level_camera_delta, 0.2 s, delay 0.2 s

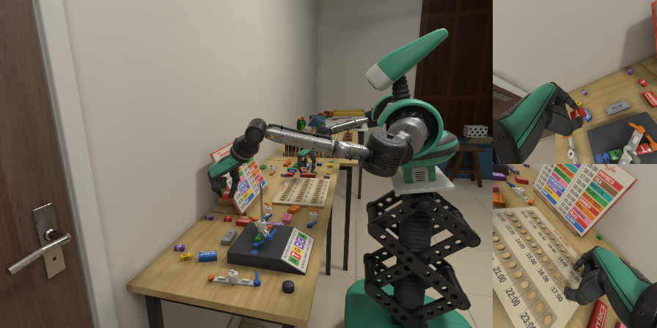R 287 449 1546, 1 98 -17, -99 -1 -11, 25, tips 15 19 124, 15 74 125, 6 44 74, -10 40 66, -21 39 60. L -72 312 868, 4 99 16, 98 -1 -20, 6, tips 15 -31 124, 16 -61 126, 6 -45 66, -10 -41 60, -21 -41 54. Base. Camera 519, -1 25 97, 100 4 0

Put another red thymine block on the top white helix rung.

R500500500500500500499t500500500i500500500m500500500r500500500l501500499 L500500500500500500494t501495499i501505498m500500500r500500500l500500500 B487398500
